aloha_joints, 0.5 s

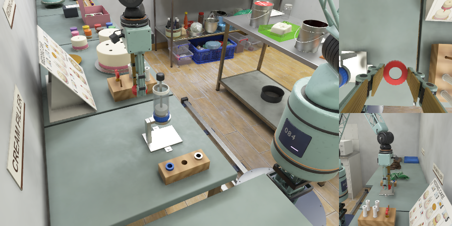R joints 29 33 110 0 35 -23, 655 -346 152, 1 -1 -100, -9 -100 1, 58. Torso joints 145. Camera 870 420 652, -32 -71 -63, -91 41 1
[0.503, 0.579, 1.927, -0.007, 0.618, -0.406, 0.33, 0.145]

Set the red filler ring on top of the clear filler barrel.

[0.461, 0.440, 1.887, -0.002, 0.810, -0.368, 0.28, 0.145]
